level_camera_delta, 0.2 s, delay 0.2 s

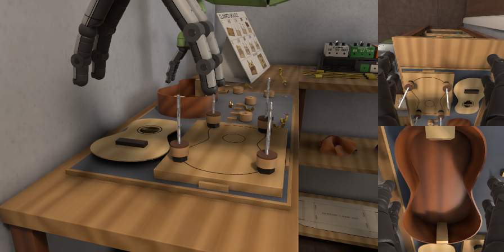R 13 206 974, 0 100 0, 96 0 -29, 126, tips 19 -74 147, 18 74 147, -18 74 147, -18 -74 147. L -46 72 363, 0 100 0, -96 0 29, 126, tips 18 74 147, 18 -74 147, -18 -74 147, -18 74 147. Base. Camera 293, 0 34 94, 100 0 0

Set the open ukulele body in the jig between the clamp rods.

R500527500500500500500t500499500i500500500m500500500r500501500 L500500500 B500500500
